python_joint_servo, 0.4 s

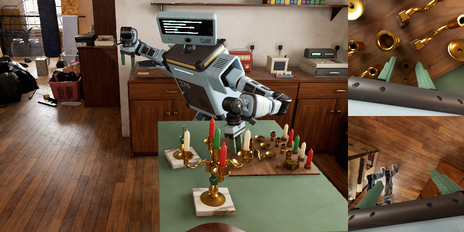R joints 158 84 -91 127 -63 115 -130, 320 -388 234, 0 0 -100, 0 -100 0, 110. L joints -5 73 41 115 68 -105 -68, 338 578 27, -4 20 -98, 98 20 0, 46. Torso joints 367. Base. Camera 1362 1376 702, -58 -72 -38, -78 63 1
right.servo_j([2.756, 1.458, -1.597, 2.223, -1.096, 2.012, -2.268])
right.gripper.move(0.110)
left.servo_j([-0.087, 1.277, 0.722, 2.000, 1.194, -1.837, -1.182])
left.gripper.move(0.046)
torso.move(0.367)
base.move(0.000, 0.000, 0.000)

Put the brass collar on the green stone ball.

right.servo_j([2.756, 1.457, -1.597, 2.223, -1.096, 2.012, -2.267])
left.servo_j([-0.093, 1.275, 0.707, 2.000, 1.181, -1.821, -1.178])
